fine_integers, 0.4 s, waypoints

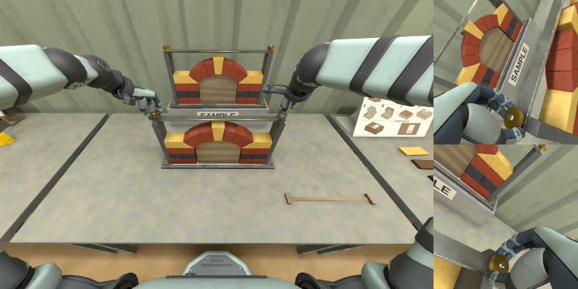R 564 -235 290, 0 0 -100, 92 -40 0, 23, tips 13 22 104, 20 56 105, 5 58 106, -8 35 49. L 565 230 288, 0 0 -100, -88 48 0, 24, tips 12 -21 104, 20 -59 105, 4 -56 106, -8 -34 53. Base. Head 0 48. Camera 135 2 603, 67 0 -75, 0 -100 0
56380,-23474,28953,-26239,-17251,73,2270,1348,2175,10433,1998,5605,10537,507,5805,10551,-815,3489,4921,56528,22980,28823,15987,-27023,59,2361,1230,-2124,10433,2017,-5916,10538,438,-5576,10574,-843,-3381,5260,0,0,0,-8,8365

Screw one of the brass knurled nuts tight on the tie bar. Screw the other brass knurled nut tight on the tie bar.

56379,-23503,28946,-30823,-5968,110,759,1364,2412,10386,2005,5402,10490,516,5530,10484,-818,3525,4960,56355,22998,28817,4750,-31045,72,774,1298,-2647,10333,1928,-5534,10471,492,-5315,10414,-844,-3482,5254,-2,-8,-2,-12,8365
